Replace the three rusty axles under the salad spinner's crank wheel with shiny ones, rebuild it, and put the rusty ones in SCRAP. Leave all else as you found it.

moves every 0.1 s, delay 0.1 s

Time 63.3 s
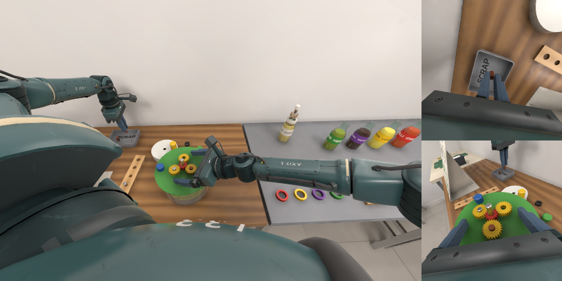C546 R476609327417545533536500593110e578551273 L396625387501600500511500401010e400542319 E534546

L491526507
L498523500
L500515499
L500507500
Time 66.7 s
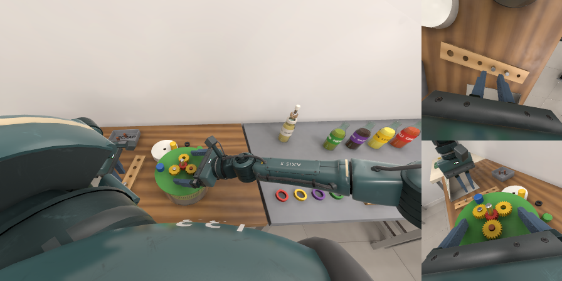C546 R476609327417545533536500593110e578550273 L418624323500600500505500400024e378535270 E534546

hold
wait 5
L500508499
L501515498
L501520498
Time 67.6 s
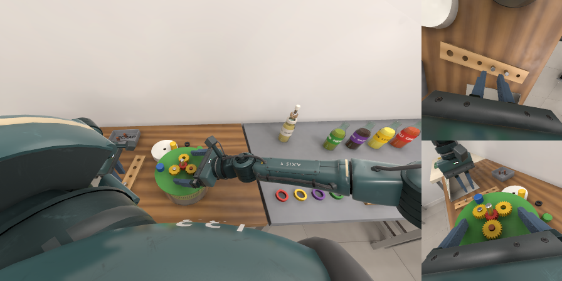C546 R476609327417545533536500593110e578550273 L418626323500600500504500400024e378536271 E534546

L501520498e500506508
L500517499e500505507
L500512500
L500506500
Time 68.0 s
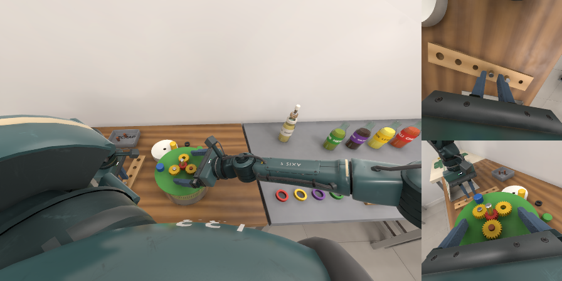C546 R476609327417545533536500593110e578550273 L419633322500600500504500400024e378537275 E534546

hold
hold
L500500499500500500476
hold
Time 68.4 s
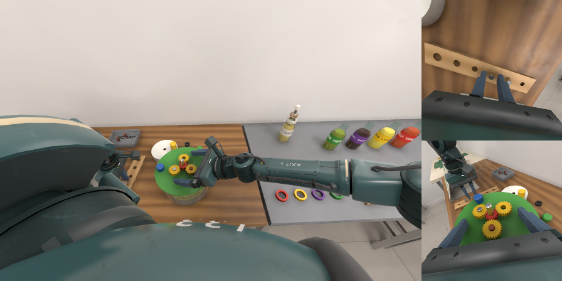C546 R476609327417545533536500593110e578550273 L419634322500600500505500400024e378537275 E534546

hold
hold
hold
hold
